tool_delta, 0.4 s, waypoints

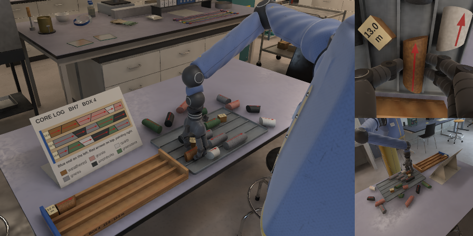R 73 822 1096, 0 100 0, 66 0 -75, 36, tips 0 -30 176, 15 28 178, -15 29 178. Base. Camera 857, 0 51 86, 100 0 0

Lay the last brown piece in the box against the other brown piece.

R499500467500500500485t500528489i500477492m500477492 B500500500
